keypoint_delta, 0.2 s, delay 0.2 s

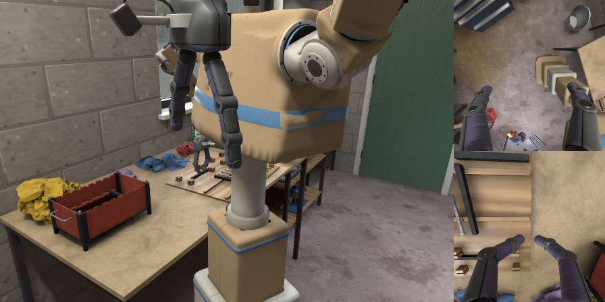R -103 555 1306, -2 100 -6, -54 -6 -84, 16, tips 0 -16 146, 0 16 147. L -30 112 368, 0 100 0, -50 0 87, 126, tips 0 75 146, 0 -74 147. Base. Camera 672, 0 34 94, 100 -1 0

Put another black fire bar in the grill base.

R577527558501500507506503514t500501500i500499499 L500500500500500500500500500 B500500500
